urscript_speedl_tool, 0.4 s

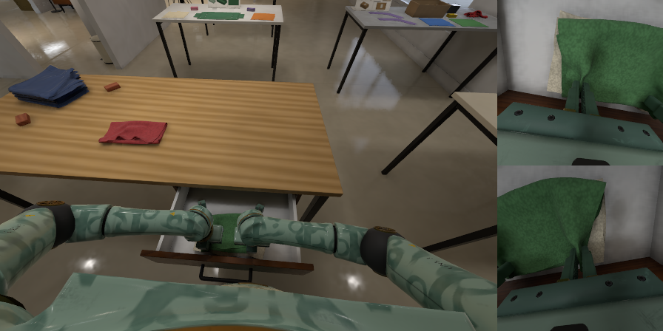R 12 686 167, 0 100 5, 100 0 -7, 9. L -139 685 177, 1 100 5, 100 -1 -7, 6. Base. Camera 1421, 0 80 60, 100 0 0

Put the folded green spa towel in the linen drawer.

speedl(in_tool([-0.004, 0.002, 0.020, 0.00, 0.00, -0.02]), a=5) # right
rq_move(243) # right
speedl(in_tool([-0.002, -0.003, 0.023, 0.00, 0.00, -0.02]), a=5) # left
rq_move(245) # left
set_base([0.000, 0.000, 0.000])
